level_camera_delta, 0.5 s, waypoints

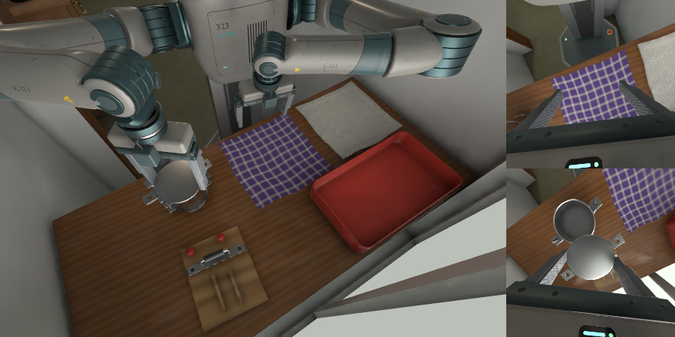R -179 485 268, 0 100 -2, 99 -1 -15, 104. L 7 596 543, -7 97 22, 96 0 29, 128. Base. Camera 1527, -3 86 52, 100 3 0

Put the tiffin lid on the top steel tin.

R474499559501492501490 L500500500
